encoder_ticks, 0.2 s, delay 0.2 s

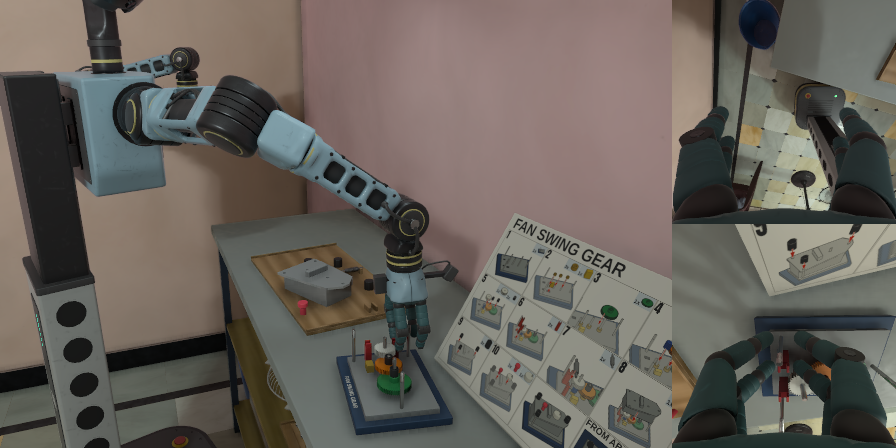R joints -9 99 -30 81 108 -51 100, 344 -615 66, 5 -3 -100, -45 -89 0, 20, tips 18 -18 131, 19 18 131, -19 18 131, -19 -18 131. L joints 114 89 -96 129 -78 104 -48, 342 334 298, 0 0 -100, 0 -100 0, 112, tips 19 66 131, 19 -66 131, -19 -66 131, -19 66 131. Torso joints 742. Base. Camera -240 -1246 555, 54 78 -31, 82 -57 -1
1948,3177,1709,2965,3271,1464,3187,20,18,-18,131,19,18,131,-19,18,131,-19,-18,131,3340,3059,961,3517,1161,3226,1498,112,19,66,131,19,-66,131,-19,-66,131,-19,66,131,742,0,0,2048

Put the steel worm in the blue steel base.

1990,3238,1683,3002,3330,1430,3110,21,18,-18,131,19,18,131,-19,18,131,-19,-18,131,3340,3059,961,3517,1160,3226,1498,112,19,66,131,19,-66,131,-19,-66,131,-19,66,131,742,0,0,2048
